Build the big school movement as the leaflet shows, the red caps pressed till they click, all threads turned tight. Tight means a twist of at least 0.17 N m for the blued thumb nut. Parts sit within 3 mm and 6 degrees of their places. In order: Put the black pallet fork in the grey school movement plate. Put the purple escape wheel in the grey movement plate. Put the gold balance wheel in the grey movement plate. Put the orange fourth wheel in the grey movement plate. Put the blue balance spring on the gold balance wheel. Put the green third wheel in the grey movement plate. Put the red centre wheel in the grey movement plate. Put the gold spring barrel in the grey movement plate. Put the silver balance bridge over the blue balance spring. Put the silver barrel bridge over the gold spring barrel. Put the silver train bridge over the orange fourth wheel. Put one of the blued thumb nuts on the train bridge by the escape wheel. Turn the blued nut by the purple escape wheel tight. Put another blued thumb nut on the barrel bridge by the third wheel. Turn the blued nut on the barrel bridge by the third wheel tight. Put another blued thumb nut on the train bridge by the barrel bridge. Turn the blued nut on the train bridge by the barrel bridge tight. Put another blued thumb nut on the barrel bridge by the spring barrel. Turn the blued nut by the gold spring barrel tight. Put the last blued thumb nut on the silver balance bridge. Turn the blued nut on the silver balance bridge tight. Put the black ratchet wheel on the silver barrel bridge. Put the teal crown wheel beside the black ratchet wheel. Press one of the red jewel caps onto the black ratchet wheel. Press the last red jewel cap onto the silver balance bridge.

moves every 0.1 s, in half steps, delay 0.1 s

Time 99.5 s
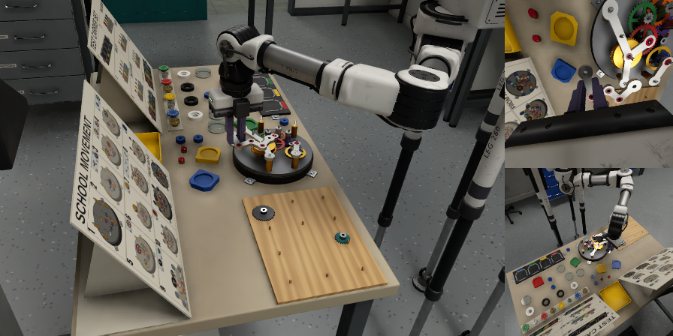C537 R499646472500600499593501536013e575591424

R556498604501502498500
R555498603501502498500
R553500599501502498500
R545504580
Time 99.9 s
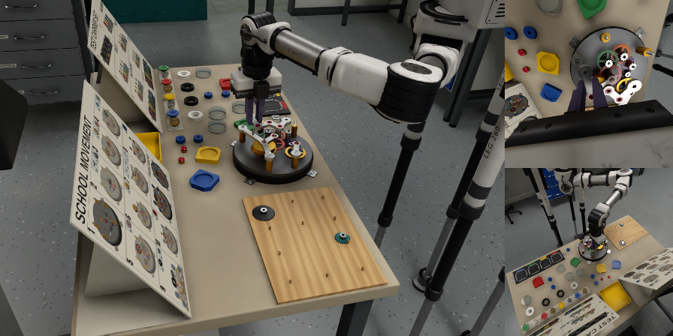C537 R510646493500600499594501535013e572589426

R533508558
R519516535
R509522517
R504524505
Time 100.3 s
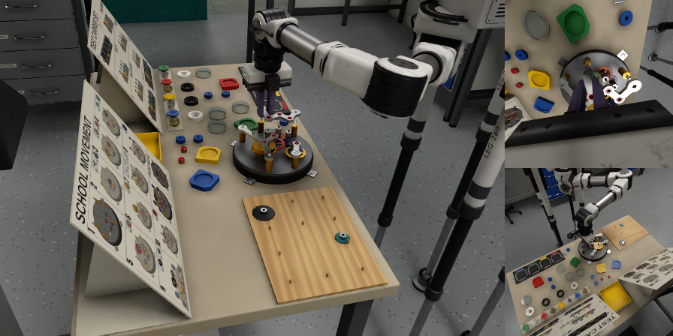C537 R515648504500600500594500535013e567588429

R502520501
R500518500
R500516500
R500518500
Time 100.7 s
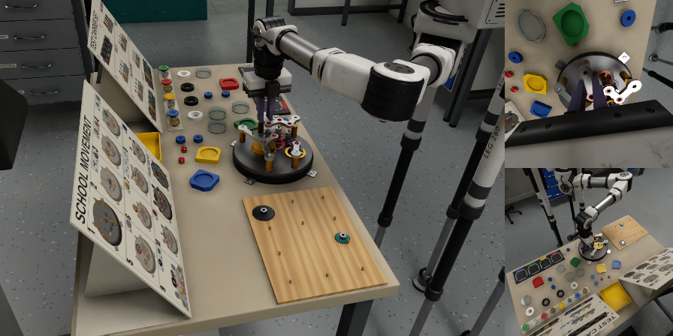C537 R515653504500600500594500535013e566590429

R500518500
R500514500
R500508500
hold
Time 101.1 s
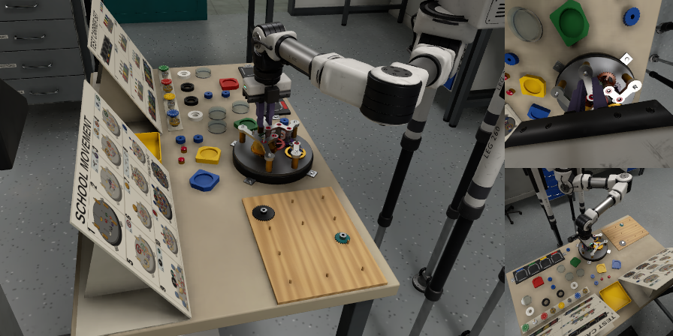C537 R515656504500600500594500535013e566592429

hold
R500502500500500500510
R500502500500500500508
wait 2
R500496500
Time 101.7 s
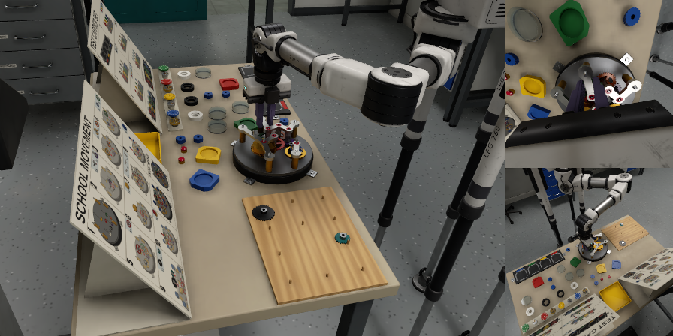C537 R515656504500600500594500535023e566592429

R502476501
R502458504500500500516
R509458517500498500500
R517472531500494500500
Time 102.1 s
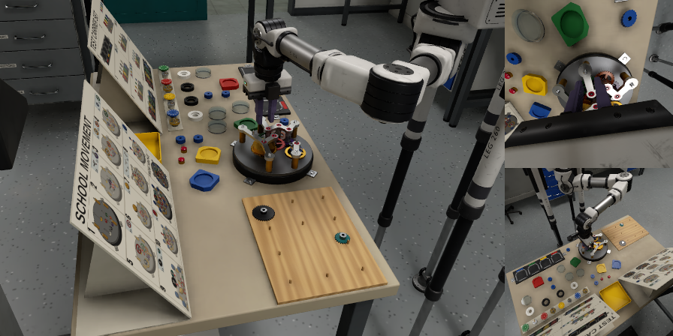C537 R516651504500600500594500535021e566589430

R528490549498486499500
R535506562498480499500
R540528569500476500500
R539546568500472500500
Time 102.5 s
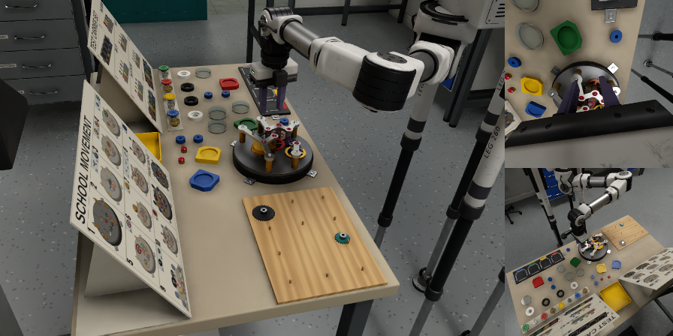C537 R520649513500600499591500542037e562587433

R538560565501470498500
R537562564501472498500
R533554556500478500500
R525540542500486500500
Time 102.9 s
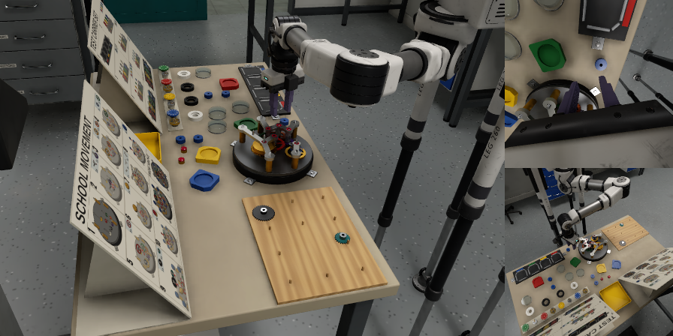C537 R528661528500600500579500561037e550591443

R515522524
hold
hold
hold
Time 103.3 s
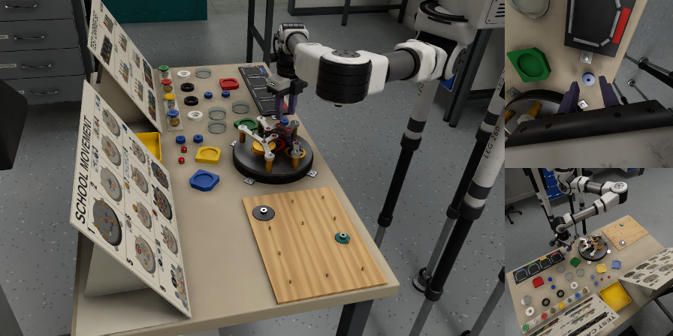C537 R531665532500600500577500564037e547592445

R499508502
R499518502
R499526502
R500528500
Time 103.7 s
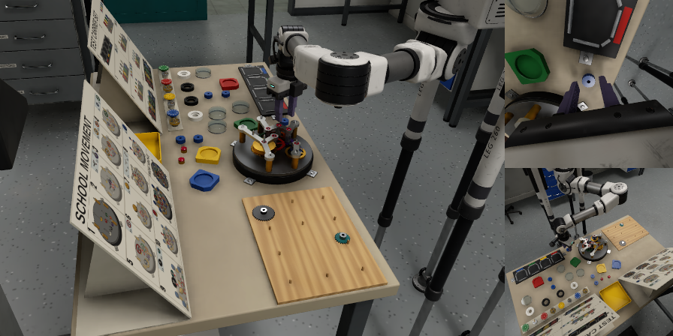C537 R531668533500600500577500564037e547593445

R500522500
R498514499
R500506500500498500500
R500502500
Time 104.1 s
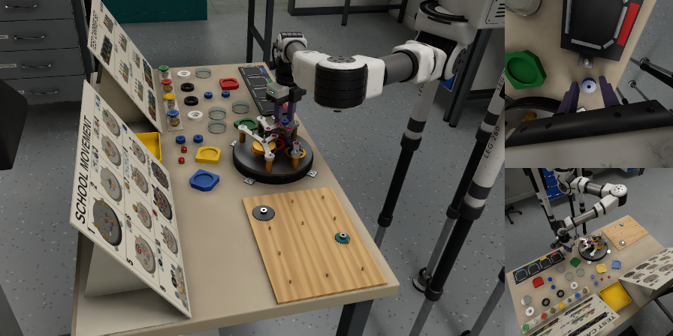C537 R531672533500600500577500564037e547595446

hold
R500500500500500500463
hold
R500500500
hold
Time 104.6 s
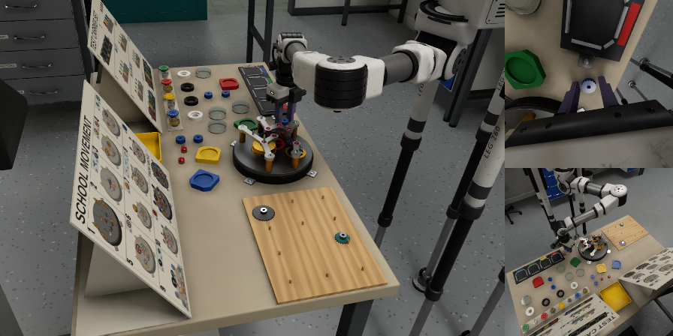C537 R531672533500600500576500565023e546595446

hold
hold
R500498500
R500488500
R500478500
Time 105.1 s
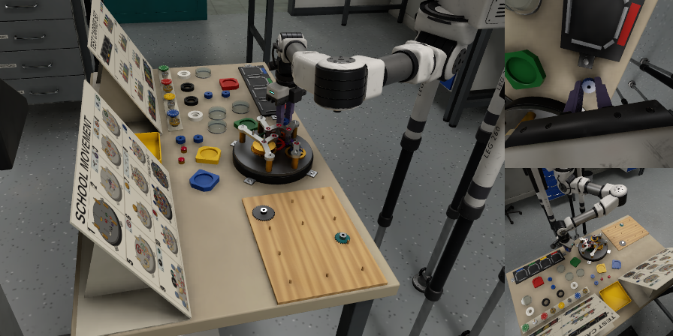C537 R531671533500600500576500565022e546595446

R500464500
R500460500
R500472500
R500488500
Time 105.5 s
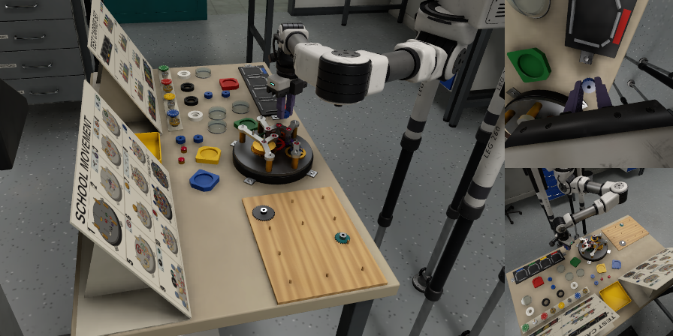C537 R531665533500600500576500565022e547592445

hold
hold
hold
R502484481500462500500e518498483
R504468462500424500500
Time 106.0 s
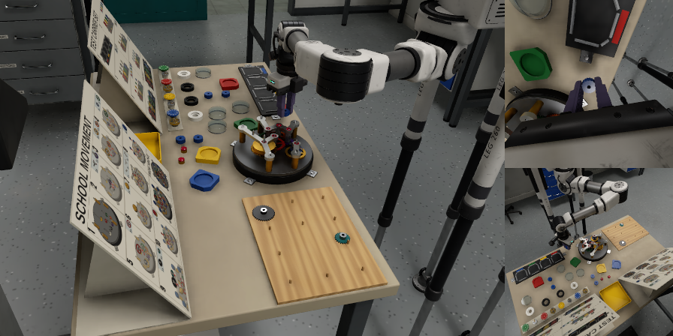C537 R531664533500600500576500565022e548591444

R507462452500396500500
R507464458498390499500
R506470462498388499500
R504470465498388499500
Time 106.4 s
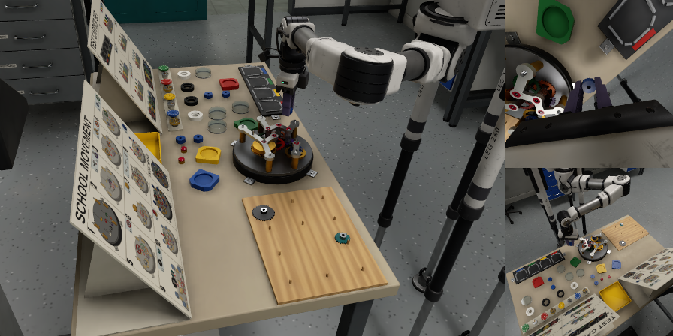C537 R532657525500600500525500597022e556587438

R504472465498388499500
R504472465498386499500e542462482
R505474464498386499500e546466480
R506476459498388499500e550464481
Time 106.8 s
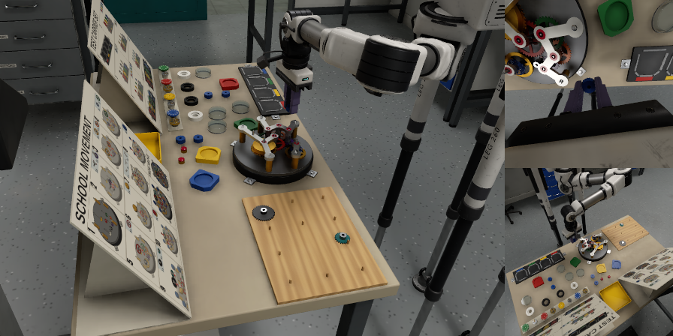C537 R533652518500600500450500586022e564579434

R507482455498394499500e552480475
R508490453498402499500e547508468
R505502461500426500500e538516474
R504508472500452500500e525510484
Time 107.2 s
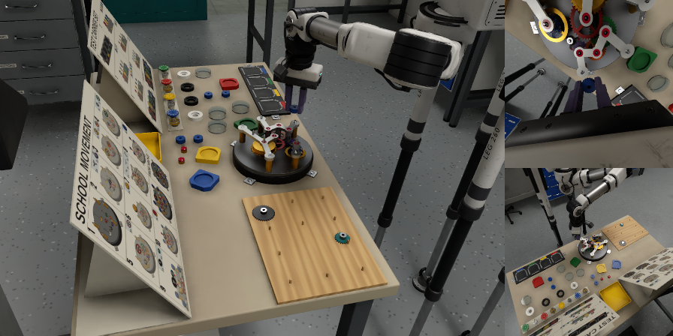C537 R535648509500600500405500530022e574576429

R503510487498478499500
R501504496
hold
hold
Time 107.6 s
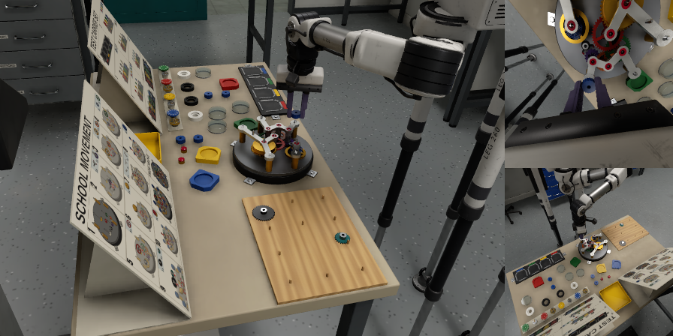C537 R535649506501600500400501509022e577577427

hold
R500506500
R499512502
R500516503
R500514500
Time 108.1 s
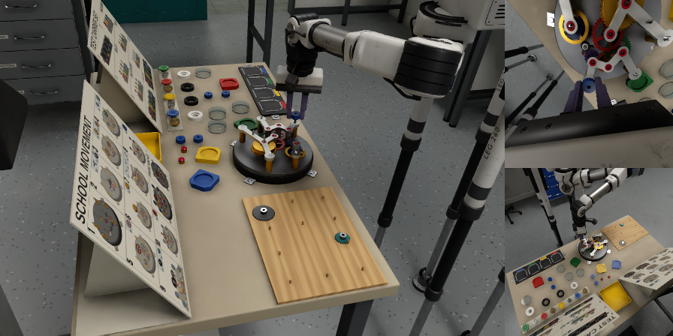C537 R535651505501600500400501509022e577577427

R500510500
R500508500502502501500
R498506499500514503500
R498502499502534501500
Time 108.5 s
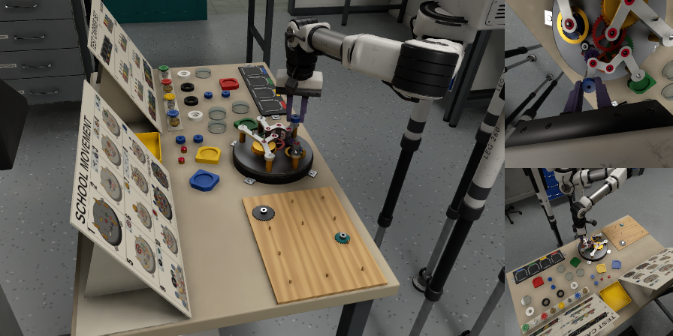C537 R535653506500600500401500510022e577578427

R498502499500572500500
R498502499502604501500
R498502499502620501500
R498502499500624503500
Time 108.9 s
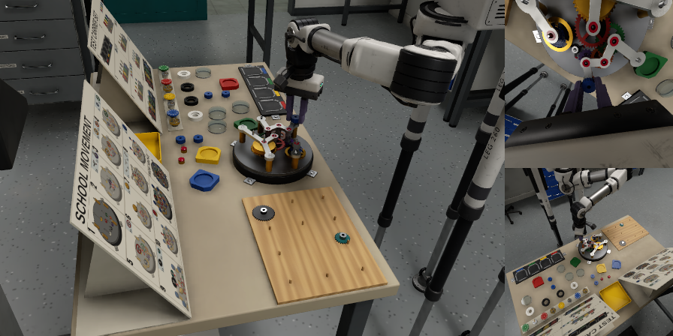C537 R535653506501600500419500559022e576582426

R498502499500626503500e495538494
R498502499502626501500
R498502499502626501500
R498502499502626501500
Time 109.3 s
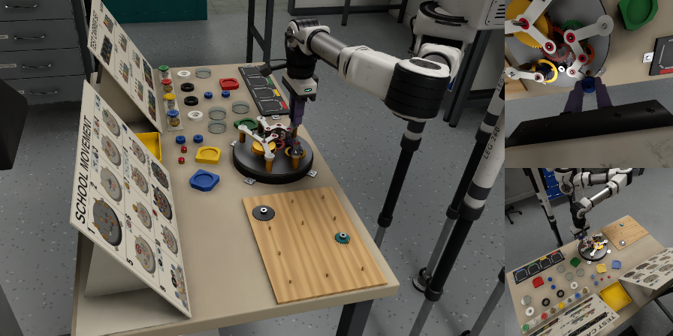C537 R535653506501600499491501600022e575588425

R498502499502626501500
R498502499502626501500
R498502499503626500500
R498502499503626500500
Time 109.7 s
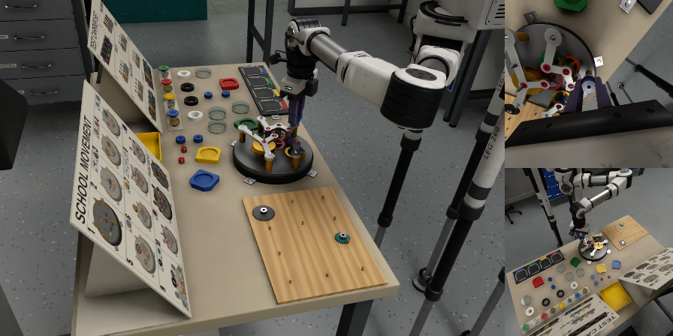C537 R535653506500600499561501579022e574591425

R498502499503624500500
R498502499503624500500e501532496
R498502499503626500500
R497502498502626501500
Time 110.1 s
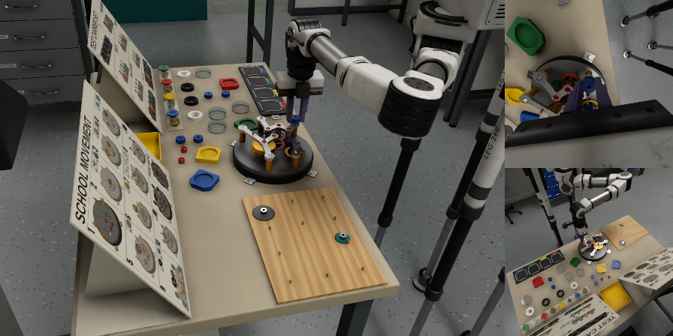C537 R535653506500600499600500506022e574596425

R497502498502626501500
R497502498502626501500
R497502498502626501500
R497502498502626501500
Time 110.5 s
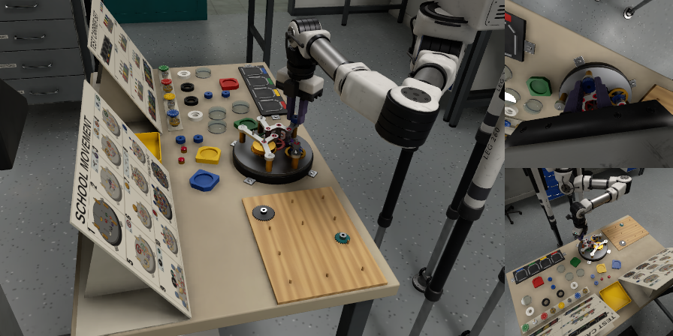C537 R535653506500600500570500428022e574600424

R496502499502624501500
R496502499502624501500
R496502499503626502500
R496502499503618502500e503522500
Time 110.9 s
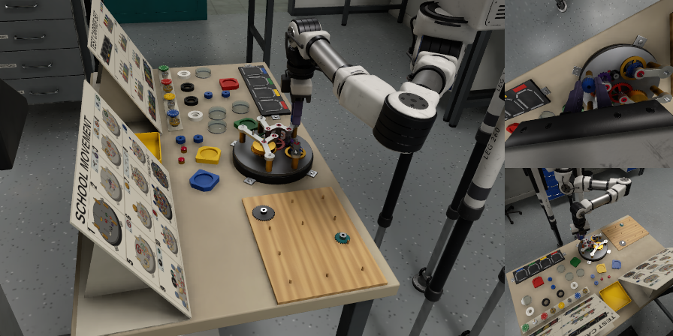C537 R535653506500600499492499400022e573603424

R497502500502578501500
R497502500502534501500
hold
hold
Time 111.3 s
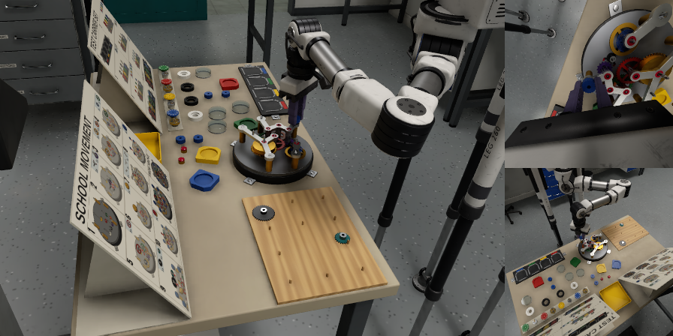C537 R535653506500600500441500420022e573605424

R497502500502500501510
R497502500502500501509
hold
hold
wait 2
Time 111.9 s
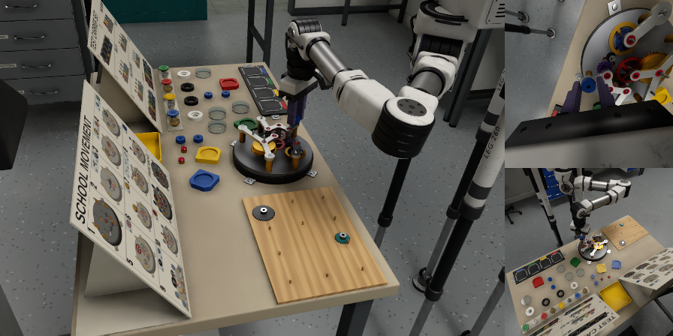C537 R535653506500600500440500420032e573605424

R500500500500492500500
R500500500500452500500
R500500500498408499500
R500500500498382499500
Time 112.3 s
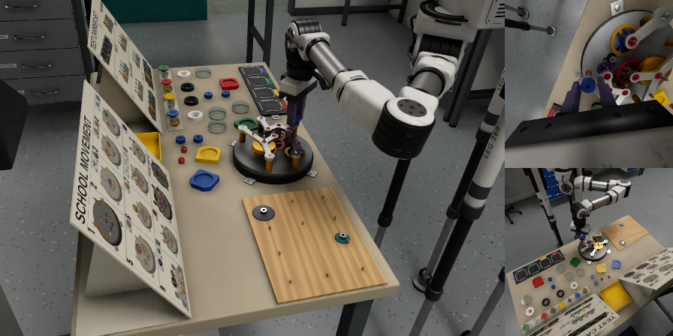C537 R535653506500600500458500409031e573604424

R500500500498378499500e498492499
R500500500500376500500
R500500500500376500500
R500500500500374500500
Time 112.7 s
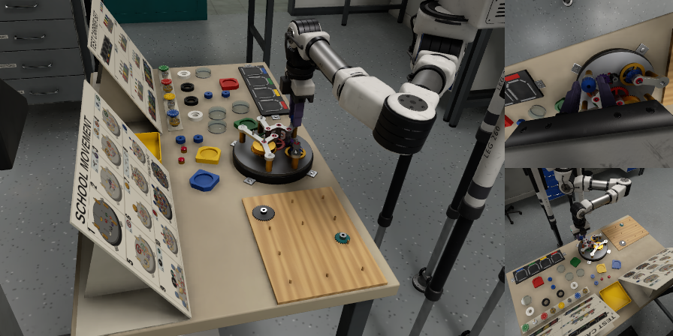C537 R535653506500600500529500404031e573603424

R500500500498374499500
R500500500498376499500
R500500500500376500500
R500500500500376500500
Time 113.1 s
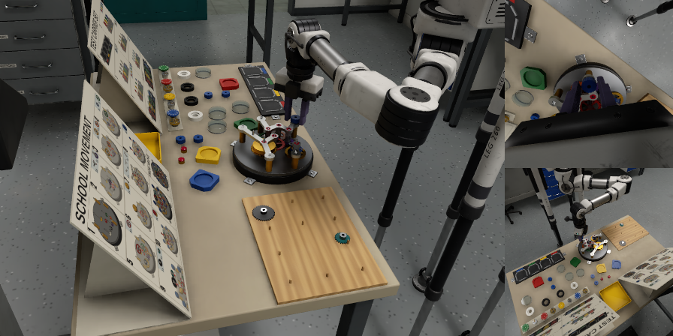C537 R535653506500600499595500470031e574598424

R501500498500376500500
R500500500500376500500
R500500500498374499500
R500500500498374499500
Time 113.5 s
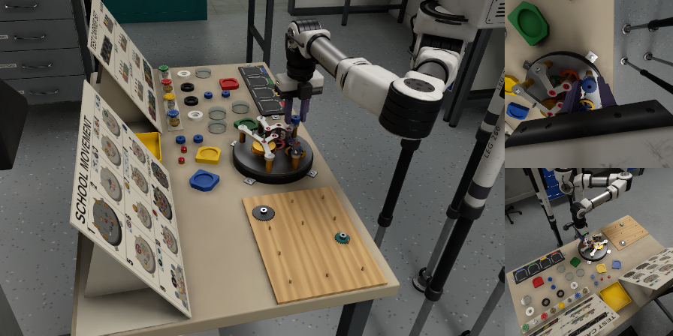C537 R535653506500600500591500543031e574595424

R500500500500376500500
R500500500500376500500e507482500
R500500500500376500500
R498500499498376499500
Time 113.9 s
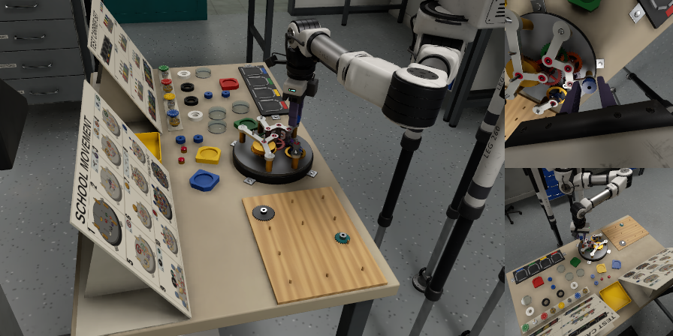C537 R535653506500600500527500596031e575590425

R500498500498376499500e502478501
R501500498498374499500
R500500500500382500469
R500500500500424500500
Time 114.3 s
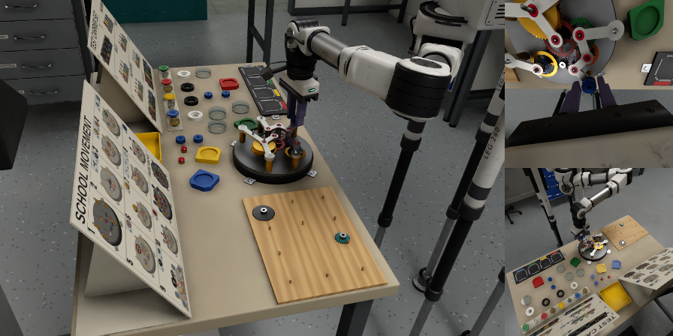C537 R535653506500600500445500583031e575586425

R500500500500468500500
R500500500
hold
hold
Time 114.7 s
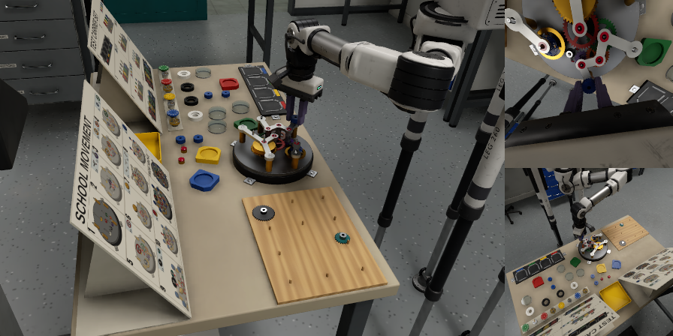C537 R535653506500600500420500560022e576583426

R500500500500508500500
R500500500500548500500
R500500500502594501500
R500500500502620501500
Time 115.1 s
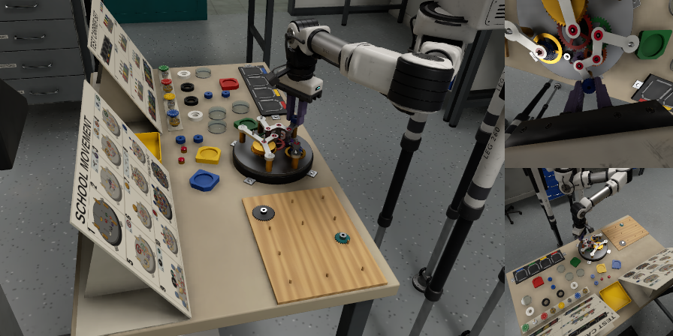C537 R535653506500600500442500581022e576585426

R500500500502624501500
R500500500502626501500e498530496
R500500500502626501500
R501500498502626501500
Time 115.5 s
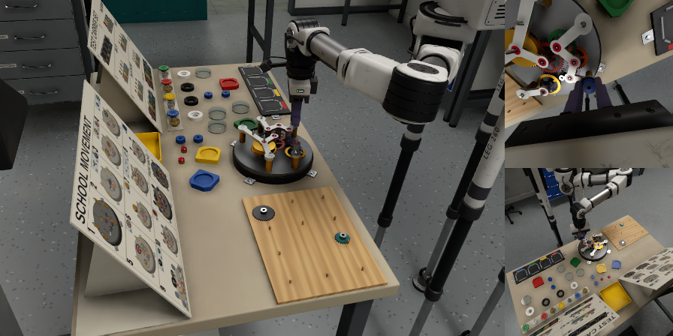C537 R535653506500600499524501597022e574590425

R501500498503626500500
R500500497503626500500
R500500497503626500500
R500500497503624500500
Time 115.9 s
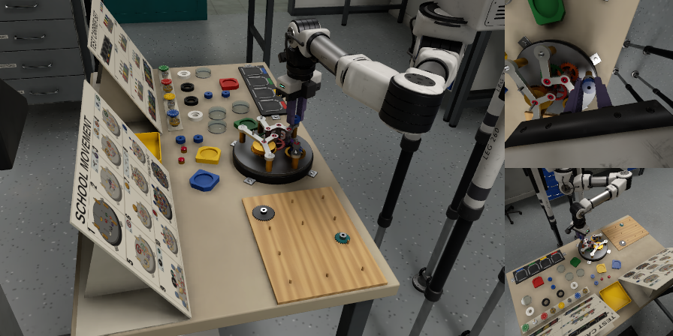C537 R535653506500600499584500554022e574593425

R500500497502624501500
R498500496502626501500e501526498
R498500496502626501500
R497500498502626501500
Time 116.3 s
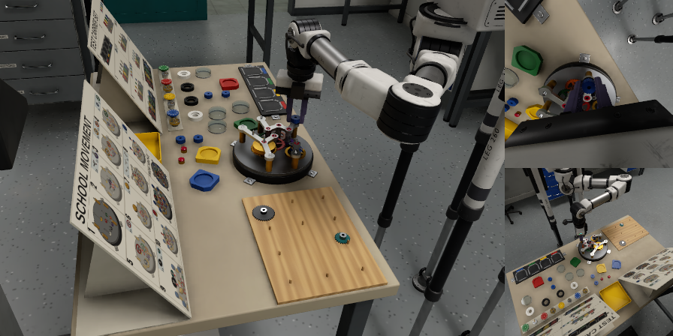C537 R535653506500600500596500471022e574598424

R497500498502626501500
R497500498500626503500
R497500498502624501500
R496500499502624501500
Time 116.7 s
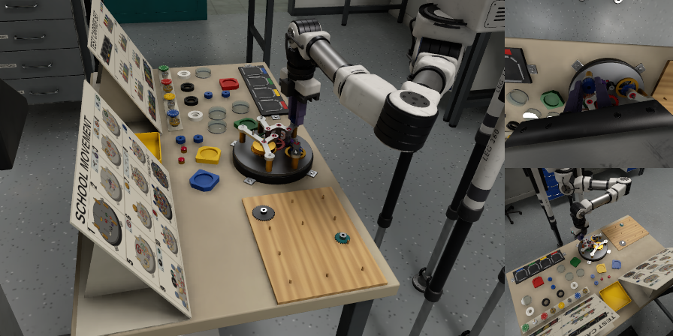C537 R536653506500600500540500408022e574602424

R496500499503626502500
R496500499503626502500
R496500499503618502500
R496500499502578501500
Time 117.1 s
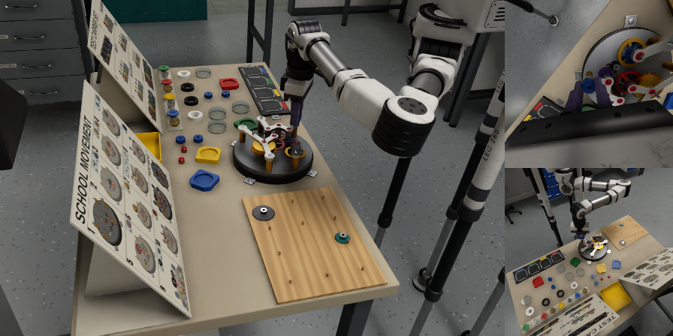C537 R536653506501600499457500410022e573605424

hold
R496500502502506501500
hold
hold
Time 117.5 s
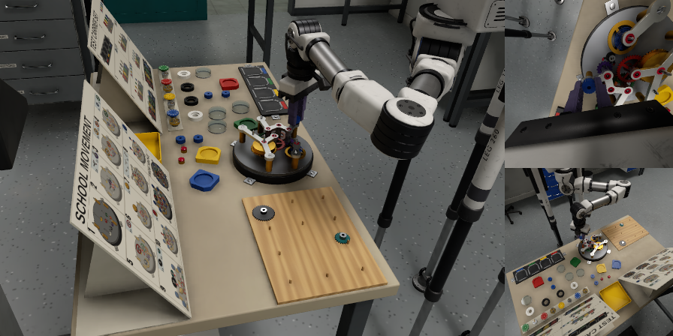C537 R535653505501600499436500423022e573606425

R496500502502498501510
R496500502502498501509
hold
R497500500
R500500500502474501500
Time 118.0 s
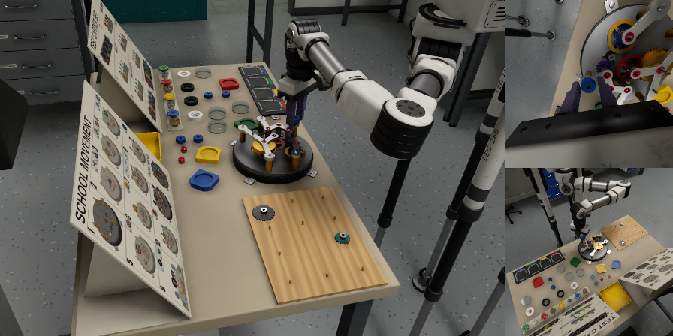C537 R535654506500600500437500423032e573606425

R500500500500428500500
R500500500500392500500
R500500500498378499500
R501500498498376499500
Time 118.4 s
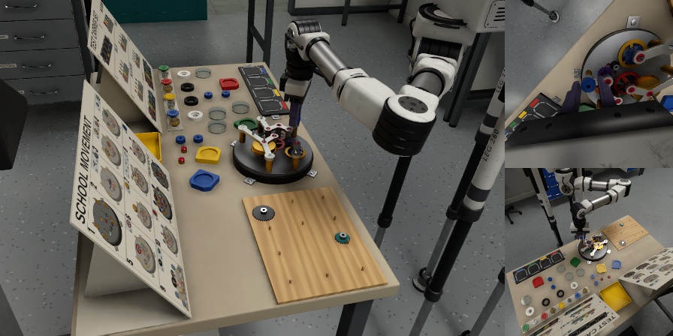C537 R535654506500600500493500400031e574603424

R500500500500374500500e503484500
R500500500500374500500
R500500500500376500500
R500500500498376499500
